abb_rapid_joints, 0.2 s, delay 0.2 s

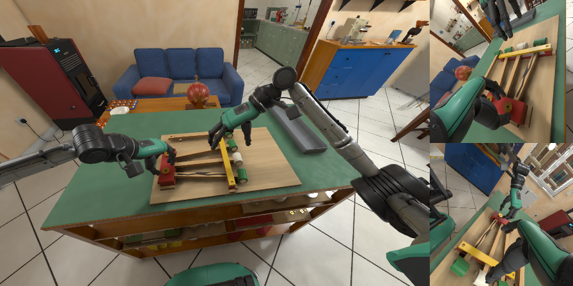R joints 54 41 -33 106 91 -90 -41, 454 -113 164, 0 5 -100, -1 100 5, 96, tips 15 -12 123, 23 104 125, 6 106 125, -10 40 67, -21 39 59. L joints 74 64 -78 125 63 -50 21, 451 108 87, 3 -4 -100, -71 70 -5, 37, tips 15 -21 124, 24 -72 126, 6 -73 125, -10 -40 66, -22 -39 60. Torso joints 231. Base. Head -8 37. Camera 147 -12 484, 70 -11 -71, -14 -99 2
T_ROB_R: MoveAbsJ [53.7,41.2,-32.8,106.5,91.4,-90.2,-41.4], vmax, fine, tool0;
T_ROB_R: g_MoveTo 96.0;
T_ROB_R: Set_thumb [15.1,-11.7,123.2];
T_ROB_R: Set_index [23.2,103.6,124.8];
T_ROB_R: Set_middle [5.9,105.6,125.3];
T_ROB_R: Set_ring [-9.7,39.9,66.5];
T_ROB_R: Set_little [-21.3,38.7,59.2];
T_ROB_L: MoveAbsJ [74.5,63.9,-77.8,125.4,63.3,-50.5,21.1], vmax, fine, tool0;
T_ROB_L: g_MoveTo 36.8;
T_ROB_L: Set_thumb [15.1,-20.8,124.4];
T_ROB_L: Set_index [23.8,-72.3,125.6];
T_ROB_L: Set_middle [5.8,-72.8,125.3];
T_ROB_L: Set_ring [-9.7,-40.3,66.0];
T_ROB_L: Set_little [-21.6,-38.8,59.6];
Set_torso [231.0];
Set_base [0.0,0.0,0.0];
Set_head [-8.1,37.0];

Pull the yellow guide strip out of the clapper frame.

T_ROB_R: MoveAbsJ [46.4,42.1,-34.2,105.9,87.7,-84.2,-47.2], vmax, fine, tool0;
T_ROB_R: g_MoveTo 64.4;
T_ROB_R: Set_thumb [15.2,7.5,124.5];
T_ROB_R: Set_index [23.4,82.5,125.6];
T_ROB_R: Set_middle [5.8,85.8,125.3];
T_ROB_R: Set_ring [-9.8,40.1,66.7];
T_ROB_R: Set_little [-20.9,38.8,59.2];
T_ROB_L: g_MoveTo 36.5;
T_ROB_L: Set_thumb [15.3,-20.9,124.4];
T_ROB_L: Set_index [23.8,-71.5,125.6];
T_ROB_L: Set_middle [5.9,-72.8,125.4];
T_ROB_L: Set_ring [-9.7,-40.5,66.3];
T_ROB_L: Set_little [-21.5,-38.8,59.5];
Set_base [0.0,0.1,0.0];
